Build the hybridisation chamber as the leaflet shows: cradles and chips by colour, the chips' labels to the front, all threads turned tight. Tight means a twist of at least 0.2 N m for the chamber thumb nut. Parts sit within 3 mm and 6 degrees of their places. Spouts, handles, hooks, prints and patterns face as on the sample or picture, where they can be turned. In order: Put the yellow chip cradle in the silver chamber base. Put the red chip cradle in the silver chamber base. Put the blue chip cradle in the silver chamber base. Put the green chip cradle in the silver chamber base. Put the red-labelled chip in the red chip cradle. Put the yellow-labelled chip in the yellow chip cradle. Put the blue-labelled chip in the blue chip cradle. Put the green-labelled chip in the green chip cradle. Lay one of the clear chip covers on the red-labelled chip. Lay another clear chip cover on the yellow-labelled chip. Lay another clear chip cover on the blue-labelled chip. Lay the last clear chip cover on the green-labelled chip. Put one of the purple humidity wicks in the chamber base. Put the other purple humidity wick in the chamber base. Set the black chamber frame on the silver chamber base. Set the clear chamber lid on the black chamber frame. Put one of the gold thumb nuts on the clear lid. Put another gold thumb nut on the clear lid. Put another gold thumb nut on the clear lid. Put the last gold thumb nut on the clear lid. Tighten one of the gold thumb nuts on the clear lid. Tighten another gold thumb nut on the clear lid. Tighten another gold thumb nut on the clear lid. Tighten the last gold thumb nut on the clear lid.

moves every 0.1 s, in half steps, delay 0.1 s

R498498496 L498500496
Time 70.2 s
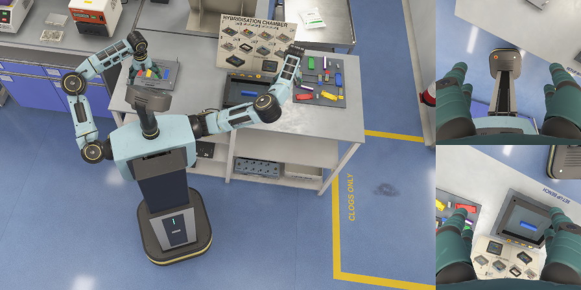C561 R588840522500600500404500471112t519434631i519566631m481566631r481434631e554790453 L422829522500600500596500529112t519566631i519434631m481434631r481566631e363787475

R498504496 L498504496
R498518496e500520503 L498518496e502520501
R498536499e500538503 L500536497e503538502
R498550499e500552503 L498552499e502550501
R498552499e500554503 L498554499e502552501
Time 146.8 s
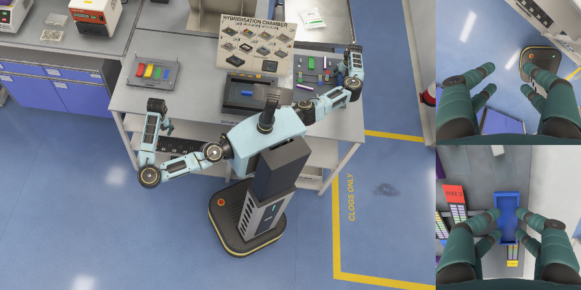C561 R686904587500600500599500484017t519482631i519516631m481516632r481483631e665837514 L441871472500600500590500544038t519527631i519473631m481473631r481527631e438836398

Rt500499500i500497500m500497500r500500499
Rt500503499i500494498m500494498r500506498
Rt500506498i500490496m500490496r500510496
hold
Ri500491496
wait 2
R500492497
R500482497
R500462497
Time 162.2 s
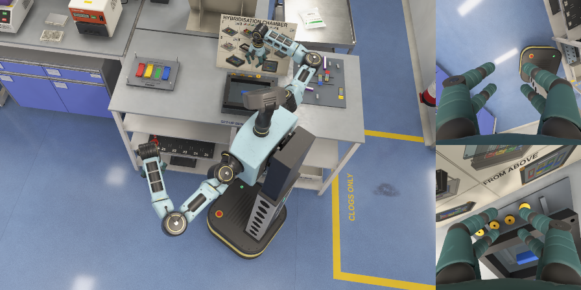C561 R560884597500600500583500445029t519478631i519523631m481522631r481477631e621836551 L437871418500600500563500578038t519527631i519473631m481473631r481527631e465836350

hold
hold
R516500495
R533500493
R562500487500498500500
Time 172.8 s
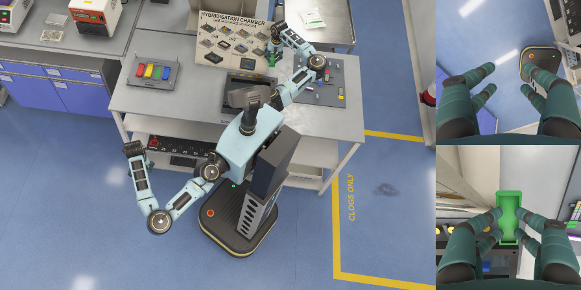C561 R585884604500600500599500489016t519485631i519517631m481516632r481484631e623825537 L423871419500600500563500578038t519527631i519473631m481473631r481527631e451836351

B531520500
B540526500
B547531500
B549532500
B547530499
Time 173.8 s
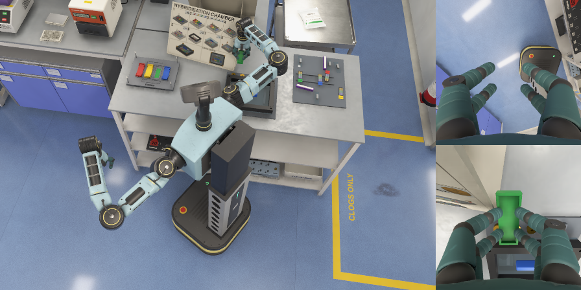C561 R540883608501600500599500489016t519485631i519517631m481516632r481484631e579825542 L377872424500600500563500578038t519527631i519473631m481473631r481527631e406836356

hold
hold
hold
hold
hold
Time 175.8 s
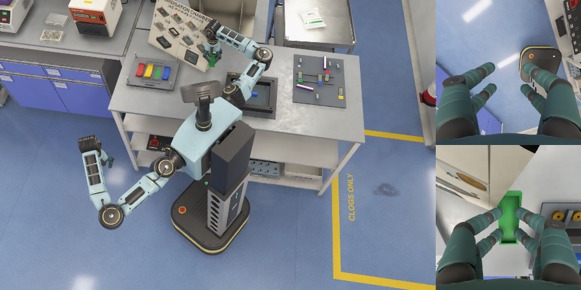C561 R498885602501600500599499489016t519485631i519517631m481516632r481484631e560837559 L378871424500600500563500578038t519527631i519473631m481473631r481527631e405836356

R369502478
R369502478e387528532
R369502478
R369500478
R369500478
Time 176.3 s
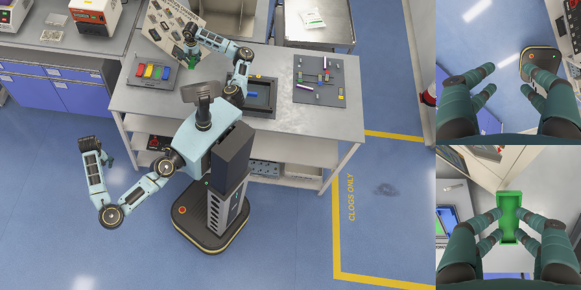C561 R469885598501600500599499489016t519485631i519517631m481516632r481484631e537845567 L377871424500600500563500578038t519527631i519473631m481473631r481527631e405836356

R370502479
R370502479
R370506479
R373510479
R391526482
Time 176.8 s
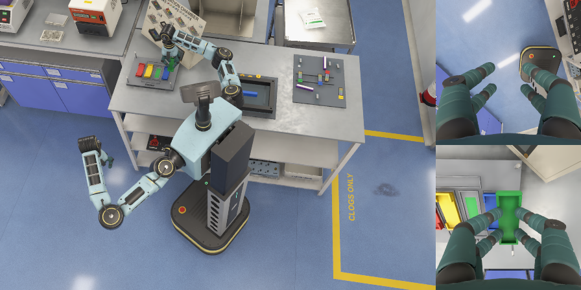C561 R441886594501600499599499489016t519485631i519517631m481516632r481484631e510846566 L377871424500600500563500578038t519527631i519473631m481473631r481527631e406836356

R414542485
R449550491
R477546497
R496530502
R503516502
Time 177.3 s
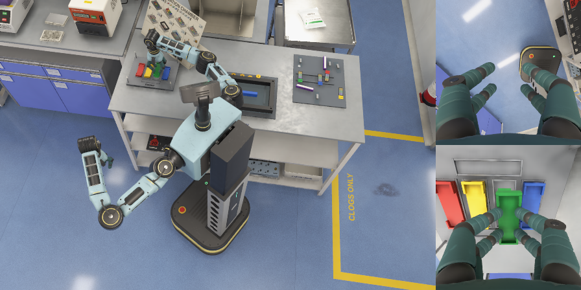C561 R423894591501600500599499489016t519485631i519517631m481516632r481484631e493846560 L377871424500600500563500578038t519527631i519473631m481473631r481527631e406836356

hold
hold
hold
R503498500500502500500
hold
R502500501
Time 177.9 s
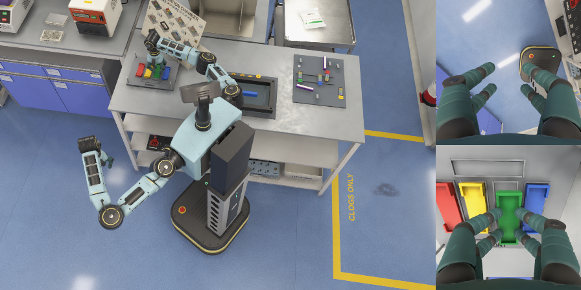C561 R423896591500600500599500489016t519485631i519517631m481516632r481484631e493847559 L377871424500600500563500578038t519527631i519473631m481473631r481527631e406836356

R499502504503500500500
R497504508
R496506509506500499500
R497510508506500499500
R498512503507500500500
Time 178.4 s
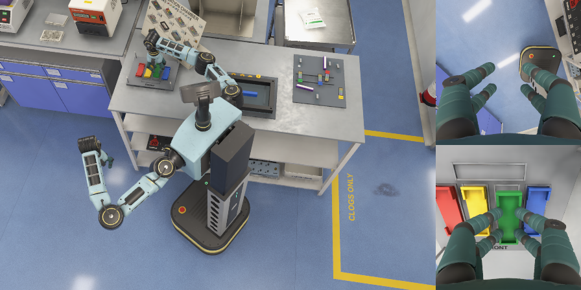C561 R423897592501600502599499488016t519485631i519517631m481516632r481484631e492847559 L377871424500600500563500578038t519527631i519473631m481473631r481527631e406836356

R502514501
R503514500
R503510500
R502508497
R501504496499500502500
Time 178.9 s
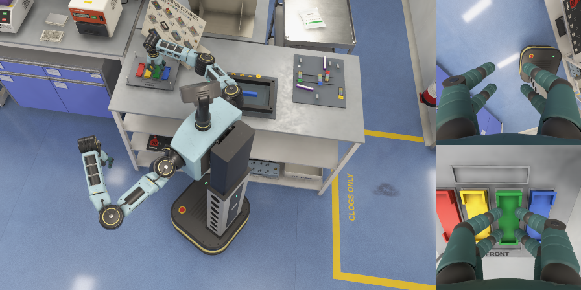C561 R422900593501600505599500488016t519485631i519517631m481516632r481484631e491848558 L377871424500600500563500578038t519527631i519473631m481473631r481527631e406836356

R502504497496500502500
R503504500494500501500
R504504501493500500500
R503504502494500501500
hold
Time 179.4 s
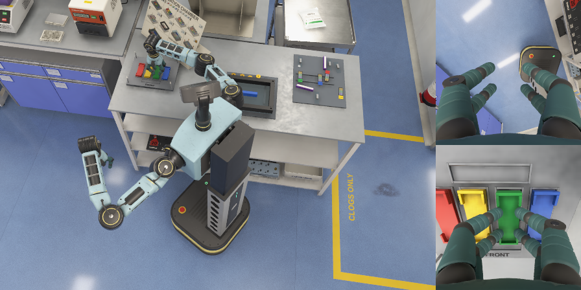C561 R422901593500600502599500488016t519485631i519517631m481516632r481484631e491848558 L377871424500600500563500578038t519527631i519473631m481473631r481527631e406836356

R503500500
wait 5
R503500500
hold
hold
Rt500505498i500492497m500491496r500507497
Rt500500499i500497498m500497498r500502499
Rt500495500i500503500m500503499r500496500
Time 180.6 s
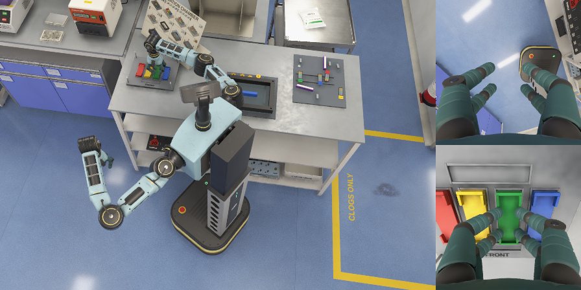C561 R422901593500600500599500488016t519485631i519517631m481516631r481484631e490848558 L377871424500600500563500578038t519527631i519473631m481473631r481527631e406836356

Rt500494500i500505500m500506500r500494500
hold
hold
hold
hold
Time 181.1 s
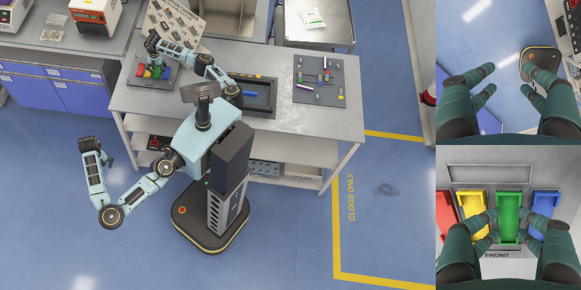C561 R422901593500600500599500488026t519479631i519521631m481521631r481478631e490848558 L377871424500600500563500578038t519527631i519473631m481473631r481527631e406836356

hold
hold
R503498500
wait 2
R504482498t500495500i500505500m500504500r500496500
R504462498
R503432500m500504500
R507410500497504500500t500499500
R528402496491520506500
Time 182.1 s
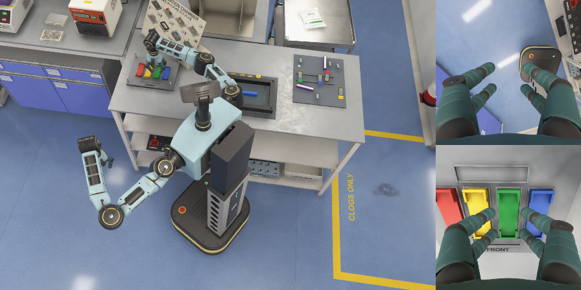C561 R422896593500600501599500488035t519474631i519526631m481525631r481475631e491846558 L377871424500600500563500578038t519527631i519473631m481473631r481527631e406836356

R553410490483538512500
R578436484478552519500
R593462483473560522500
R599482482472564524500
R596492483470566523500
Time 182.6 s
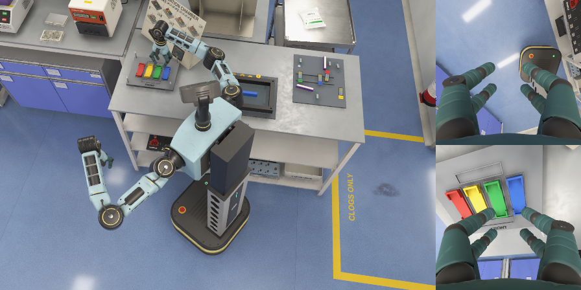C561 R432880591489599491592507462036t519474631i519526631m481526631r481474631e506845565 L377871424500600500563500578038t519527631i519473631m481473631r481527631e406836356

R592494482470566523500
R587496481470564523500
R585496481470564523500
R585496481471564521500
R583496483471564521500
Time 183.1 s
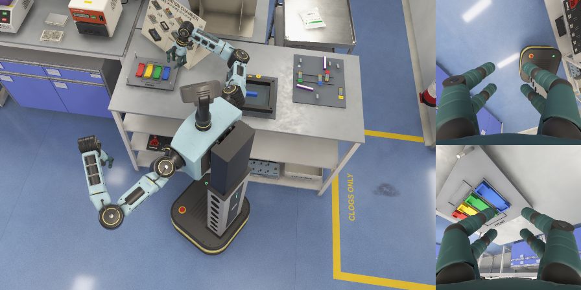C561 R450878587465592483562509422036t519474631i519526631m481526631r481474631e537849566 L377871424500600500563500578038t519527631i519473631m481473631r481527631e406836356

R581496483470564523500
R580494488470564523500
R580494491470564523500
R581494496470566523500
R580494503472566524500
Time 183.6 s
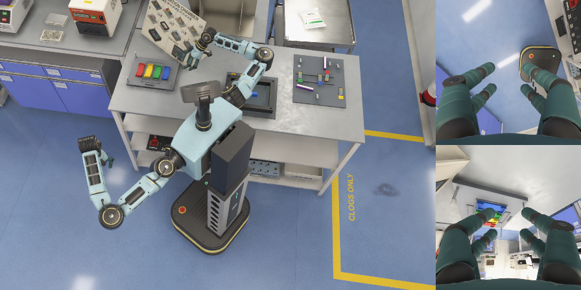C561 R467877584443581487519497402036t519474631i519526631m481526631r481474631e565832555 L378871424500600500563500578038t519527631i519473631m481473631r481527631e405836356

R582492515472566524500
R581492526472566524500
R574490541473566522500
R563490556473564522500
R549488575473564522500
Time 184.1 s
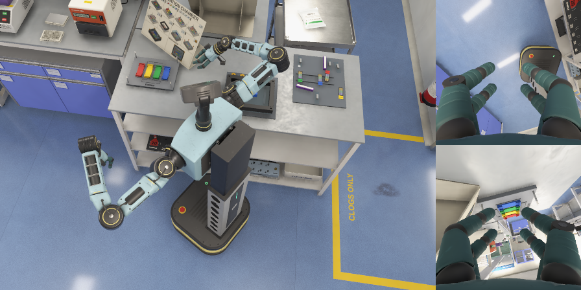C561 R483875589427569503473476407036t519474631i519526631m481526631r481474631e578815538 L378871424500600500563500578038t519527631i519473631m481473631r481527631e405836356

R535490589474562521500
R523492598478554519500
R513496595483542515500
R499504574
R486512548498512503500
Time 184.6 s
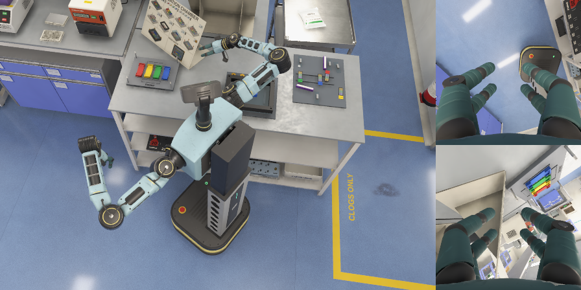C561 R490873608423560523444455431036t519474631i519526631m481526631r481474631e578816538 L378871424500600500563500578038t519527631i519473631m481473631r481527631e405836356

R485512523
hold
hold
hold
hold
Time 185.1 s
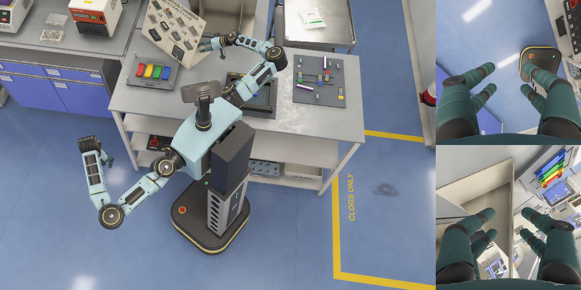C561 R488875614424559526441453435036t519474631i519526631m481526631r481474631e575818543 L378871424500600500563500578038t519527631i519473631m481473631r481527631e405836356

hold
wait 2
R500496497
hold
R500498497
hold
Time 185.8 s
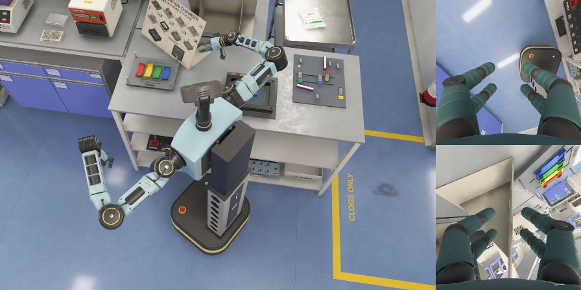C561 R488875614424559527441453434036t519474631i519526631m481526631r481474631e575818543 L378871424500600500563500578038t519527631i519473631m481473631r481527631e405836356

hold
R488506499t500502500i500497500m500497500r500503500e496510509
R476514499t500505499i500491498m500491498r500508498e493520515
R463524502t500502500i500497500m500496500r500503500e483520525
R458528506t500506499i500491498m500491498r500509498e480526530
R457532510t500500501i500502501m500502501r500498501e475528533
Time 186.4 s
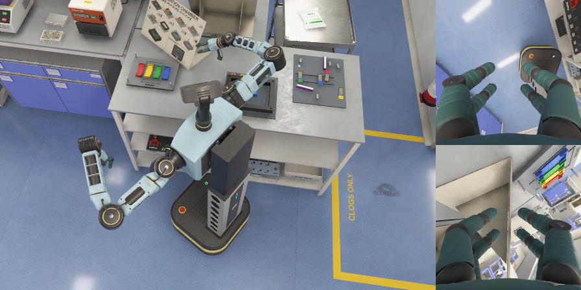C561 R483878614424559526441453434028t519477630i519521630m481521630r481479630e574820545 L378871424500600500563500578038t519527631i519473631m481473631r481527631e405836356

R456532512t500503501i500497501m500498501r500502501
R459532511t500500501i500500501m500499500
R464528511t500504498i500493498m500492498r500507498
R471522508t500506500i500495500m500495500r500505500
R480516507t500505500
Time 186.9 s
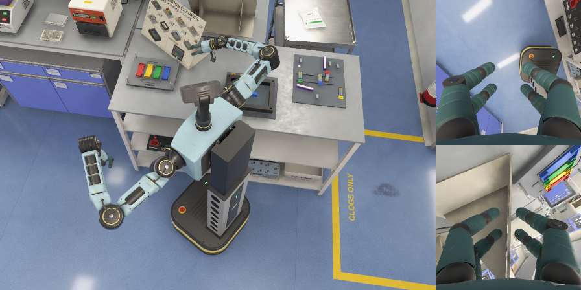C561 R474885617424559526441453434019t519481630i519517630m481516630r481483630e569827552 L378871424500600500563500578038t519527631i519473631m481473631r481527631e405836356

R488508503
R494504501i500497499m500497499r500503499
Rt500505498i500490497m500490497r500510497
Rt500502499i500497499m500498499r500502499
Rt500504498i500494498m500495498r500505498
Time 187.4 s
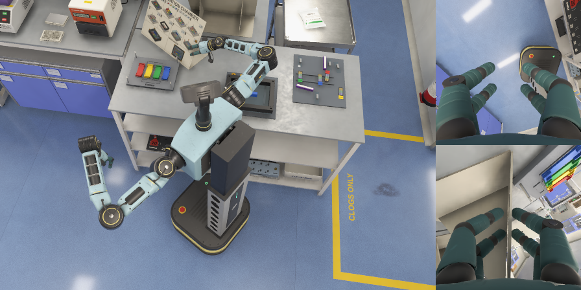C561 R472887618424559527441453434006t519488630i519510630m481509629r481491629e567830554 L378871424500600500563500578038t519527631i519473631m481473631r481527631e405836356

Rt500506498i500491496m500492496r500508496
Rt500508497i500488495m500488495r500512495
hold
hold
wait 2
R512498497500494500500r500511495
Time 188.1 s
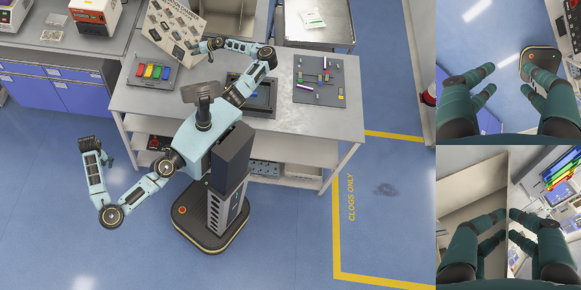C561 R472887618424559527441453435000t519492628i519507629m481506628r481491629e567830554 L378871424500600500563500578038t519527631i519473631m481473631r481527631e405836356

R522498497500490500500
R534498498500484500500
R540498497500480500500
R547498501500478500500t500504499
R550498503500476500500i500490495
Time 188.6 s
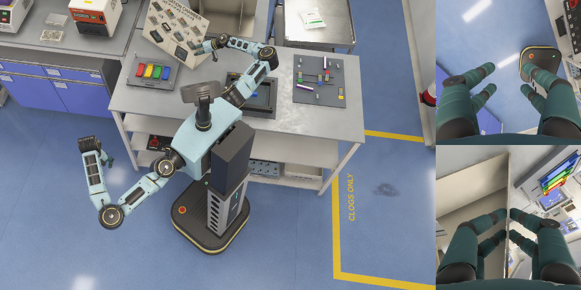C561 R477887618422559519447453429000t519492628i519507629m481506628r481491629e568829553 L378871424500600500563500578038t519527631i519473631m481473631r481527631e405836356

R555498507500476500500
R560498508500474500500
R563498510500474500500
R564498511500474500500i500489495
R565498514501476498500
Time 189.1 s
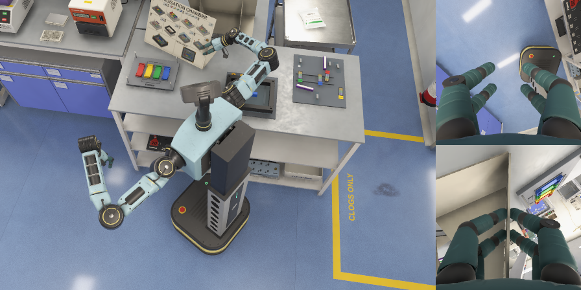C561 R491887620419559503462452421000t519493629i519508629m481506628r481491629e568831553 L378871425500600500563500578038t519527631i519473631m481473631r481527631e405836356

R566498515501476498500
R566498515501478498500
R566498512500478500500
R564498511500480500500
R561498509500482500500
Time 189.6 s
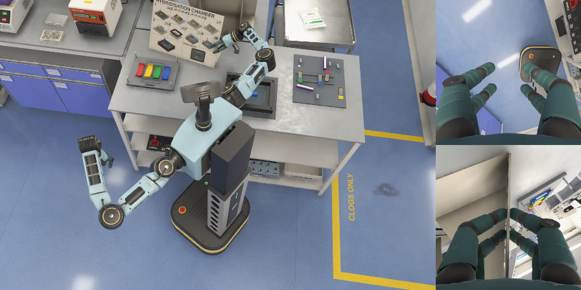C561 R504887623420559491475452416000t519493629i519507629m481506628r481491629e566834555 L378871425500600500563500578038t519527631i519473631m481473631r481527631e405836356

R558500506500486500500
R555498504501488498500
R550498500501490498500
R544498498501492498500
R538498496500494500500
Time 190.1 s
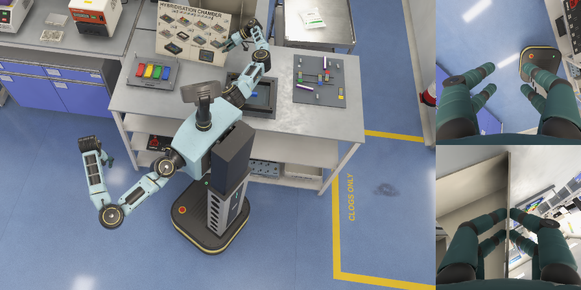C561 R516887624421559483483453414000t519492629i519507629m481506628r481491629e561839558 L378871425500600500563500578038t519527631i519473631m481473631r481527631e405836356

R532498494
R521498496
R511498496500498500500
hold
hold
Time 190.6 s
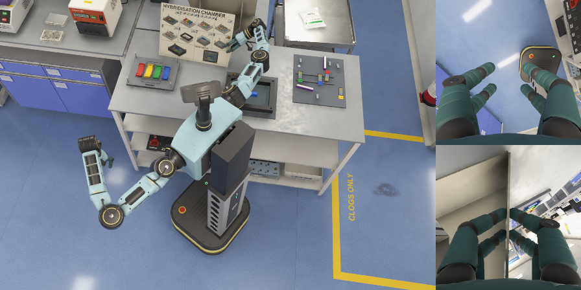C561 R521887624421559481485452413000t519492629i519507629m481506628r481491629e560841559 L378871425500600500563500578038t519527631i519473631m481473631r481527631e405836356

hold
B499500500
B495497500
B487492500
B477486500
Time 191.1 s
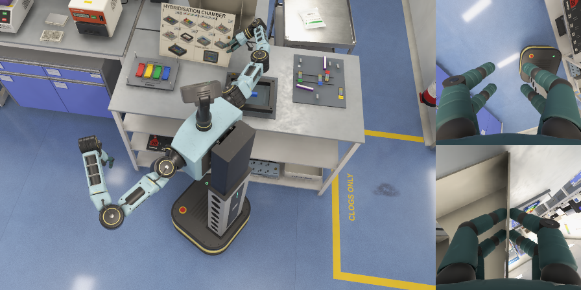C561 R521887624422559481485452413000t519492629i519507629m481506628r481491629e561841559 L379871424500600500563500578038t519527631i519473631m481473631r481527631e406836356

B468481500
R510498497502500501500 B460477500
Rm500492496 B453474500
B449471500
B446468500
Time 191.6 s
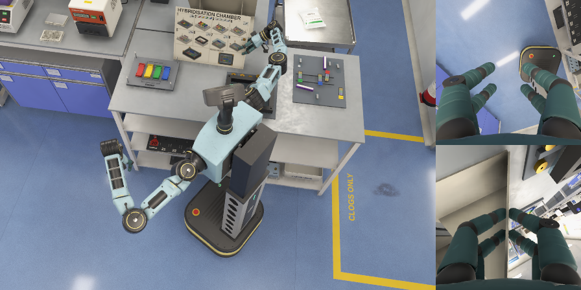C561 R546886620422559481485453413000t519492629i519507629m481506628r481491629e582841555 L403871420500600500563500578038t519527631i519473631m481473631r481527631e428836352

B444467500
B443467500
B445469500
B448471500
B453473500
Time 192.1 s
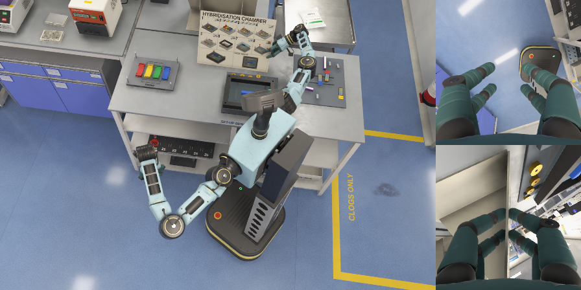C561 R581887614421559481485453413000t519492629i519506629m481506628r481492629e617841550 L439871415500600500563500578038t519527631i519473631m481473631r481527631e463836347

B460476500
B467481500
B475486500
B485491500
B494496500
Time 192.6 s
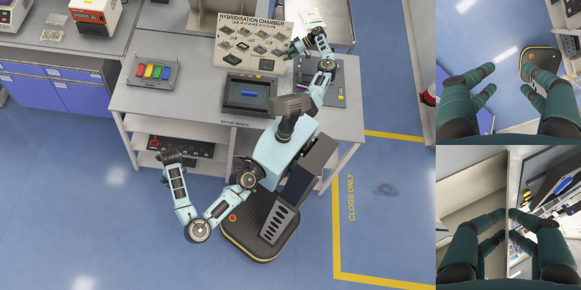C561 R603886611421559481485453413000t519492629i519506629m481506628r481492629e641841546 L460871411500600500563500578038t519527631i519473631m481473631r481527631e486836343

hold
hold
R500498497
hold
hold
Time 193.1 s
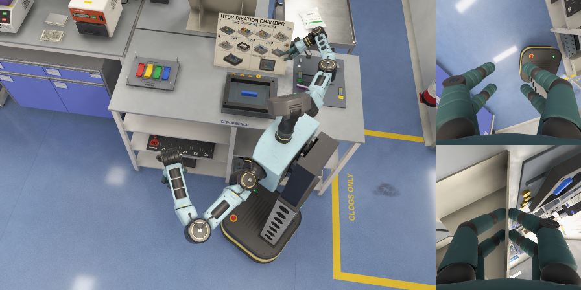C561 R603887611421559481485453413000t519492629i519506629m481506628r481492629e642841546 L460871411500600500563500578038t519527631i519473631m481473631r481527631e488836343

hold
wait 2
Rt500502499i500495498m500496498r500506498
R502498497t499500500i500499500m500501500r500501500
Rt500498500i500502500m500502500r500498500
Rt500496500i500504500m500504500r500496500
